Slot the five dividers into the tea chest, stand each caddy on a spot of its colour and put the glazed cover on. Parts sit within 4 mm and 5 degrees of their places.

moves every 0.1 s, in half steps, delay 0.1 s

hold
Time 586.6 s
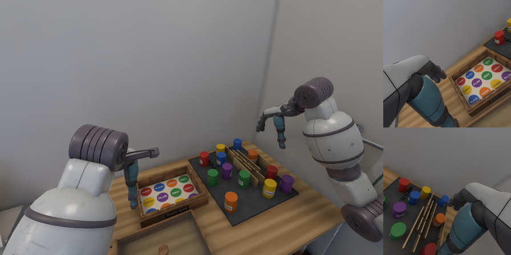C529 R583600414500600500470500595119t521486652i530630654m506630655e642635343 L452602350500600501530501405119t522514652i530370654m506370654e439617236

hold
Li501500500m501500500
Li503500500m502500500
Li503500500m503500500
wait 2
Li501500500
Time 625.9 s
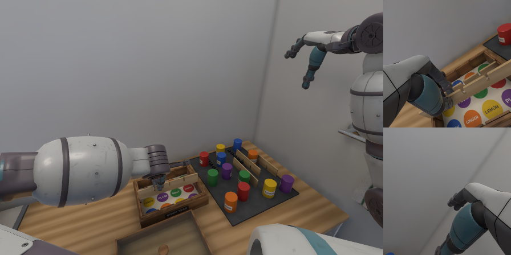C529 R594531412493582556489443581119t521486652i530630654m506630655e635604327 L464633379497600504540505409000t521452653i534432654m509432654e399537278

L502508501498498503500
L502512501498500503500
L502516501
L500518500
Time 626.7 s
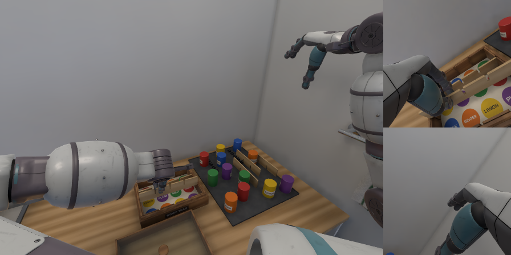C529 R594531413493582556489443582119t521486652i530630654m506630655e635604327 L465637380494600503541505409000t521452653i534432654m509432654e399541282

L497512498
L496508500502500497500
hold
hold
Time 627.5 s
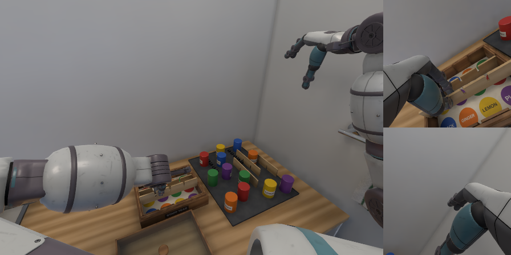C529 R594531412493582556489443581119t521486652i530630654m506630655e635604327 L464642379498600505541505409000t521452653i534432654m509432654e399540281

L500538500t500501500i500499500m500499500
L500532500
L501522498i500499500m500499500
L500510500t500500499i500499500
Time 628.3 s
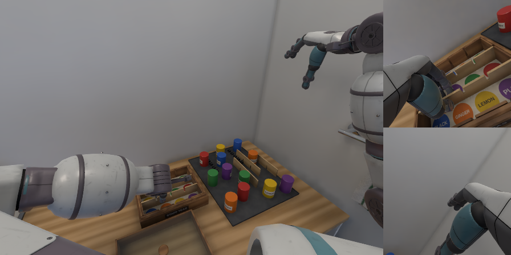C529 R594531413493582556489443581119t521486652i530630654m506630655e635604327 L464650379498600505541505409012t521458653i534426655m509426654e399544284

L500488500
L500468500t500500501
L507450504500502500500
L520446509500506500500
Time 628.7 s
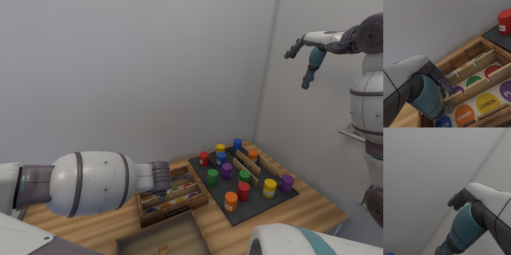C529 R594531413493582556489443582119t521486652i530630654m506630655e635604327 L464646379497600505542505409015t521460653i534425655m509424654e399543283

L546452521500516500500
L573466534500526500500
L595480544500532500500
L603490549500536500500
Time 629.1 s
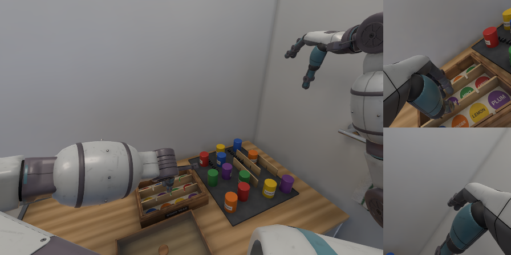C529 R594531412493582556489443581119t521486652i530630654m506630655e635604327 L475637384498600505529506405015t521460654i534425655m509424654e399544285

L605496550500538500500
L605500550500538500500
L606500548501538498500e533574564
L605500550501538498500e537568564
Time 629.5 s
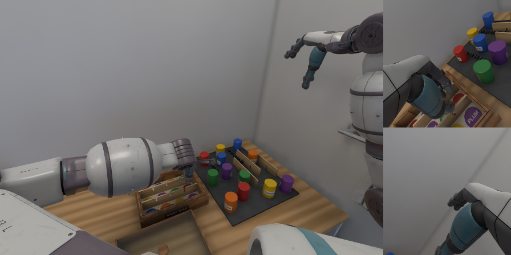C529 R594531412493582556489443582119t521486652i530630654m506630655e635604327 L496636394498600505504505400015t521460654i534425655m509424654e404559297

L605498550501536498500e544564568
L606500548501536498500
L606500548501538498500
L605500550501538498500
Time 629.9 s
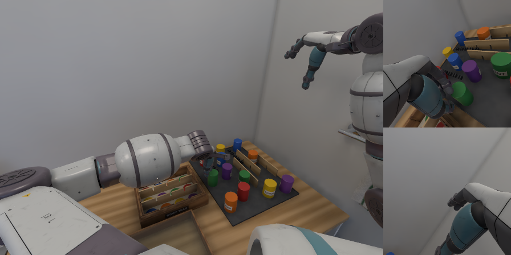C529 R594531413493582556489443582119t521486652i530630654m506630655e635604326 L517636404500600505479505402015t521460654i534425655m509424654e412573311

L603500549500536500500
L606498548501536498500
L606498548501538498500e574534569
L606500548503538499500
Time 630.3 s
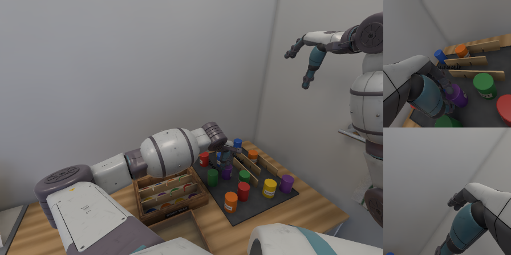C529 R594531413493582556489443582119t521486652i530630654m506630655e635604327 L538636414502600505454505411015t521460654i534425655m509424654e425584325

L603500549503536499500
L604500547501536498500
L605500550501536498500
L606500548501538498500
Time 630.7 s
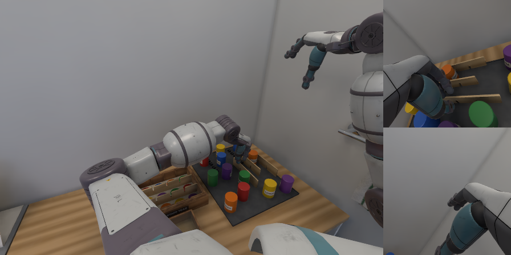C529 R594531413493582556489443582119t521486652i530630654m506630655e635604326 L559636424503600504433505426015t521460654i534425655m509424654e441590338

L606500548501538498500
L603498549501536498500e601502557
L596498545502534501500
L583500540502530501500
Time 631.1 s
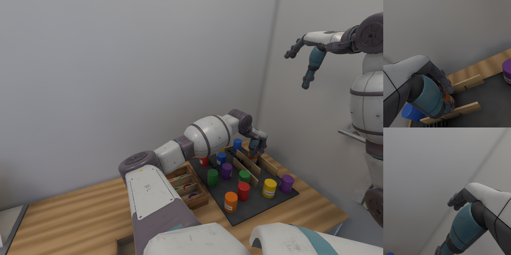C529 R594531413493582556489443582119t521486652i530630654m506630655e635603326 L580636434505600503416506445015t521460654i534425655m509424654e462593351

L564502529503522499500
L544504520501514498500
L524504511501508498500
hold
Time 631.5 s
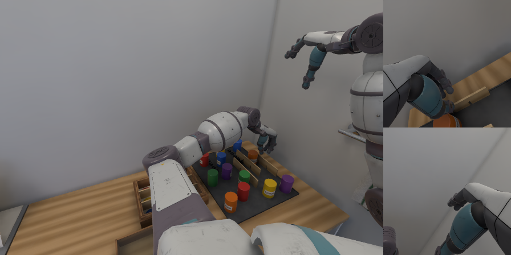C529 R594531413493582556489443582119t521486652i530630654m506630655e635604326 L592636440505600503409506458015t521460654i534425655m509424654e477593357

hold
hold
hold
L500518500
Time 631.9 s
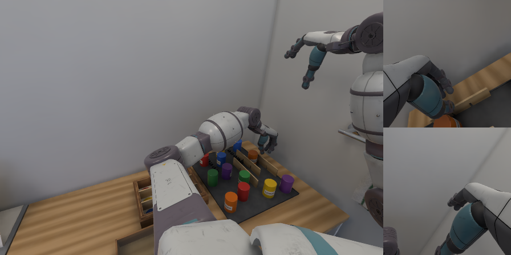C529 R594531412493582556489443581119t521486652i530630654m506630655e635604326 L592637440505600503409506459015t521460654i534425655m509424654e479593358

L499538497
L499556497
L498556499t500497500i500502500m500502500
L500548500t500494500i500505500m500505500
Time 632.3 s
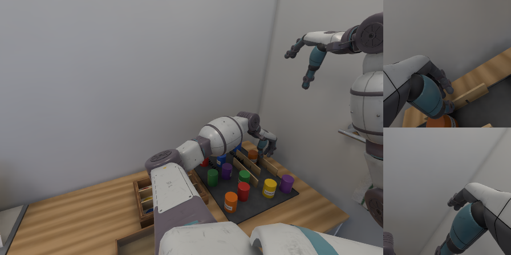C529 R594531413493582556489443582119t521486652i530630654m506630655e635604326 L592644440505600503409506459015t521460654i534425655m509424654e479596357

L501534498t500494500i500505500
L501522498t500494500i500506500m500505500
Lt500494500i500506500m500505500
Lt500499500i500501500m500505500
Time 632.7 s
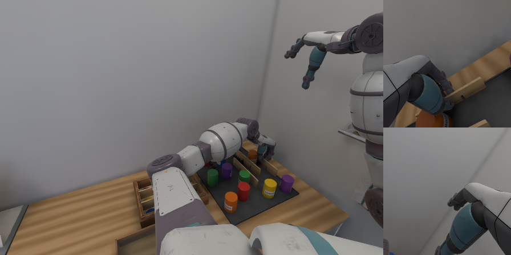C529 R594531412493582556489443581119t521486652i530630654m506630655e635604326 L592651440505600503409506459002t521453654i534431655m509430655e480600356

L500502500t501494498i499503499m500501499
Lt501485494i498506497m499504497
Lt502478491i498510496m499507495
Lt502478491m499509495
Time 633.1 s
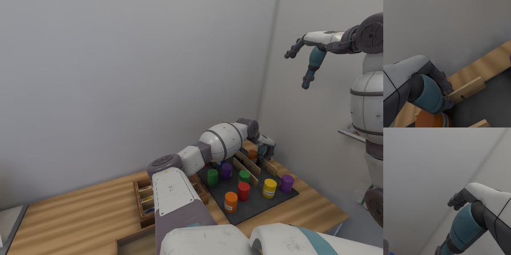C529 R594531413493582556489443581119t521486652i530630654m506630655e635604326 L592651440505600503409506459000t521452653i534431655m509431654e480600355

L500488500t503479492i498511496e497488505
L500466500
L501432503
L500408500
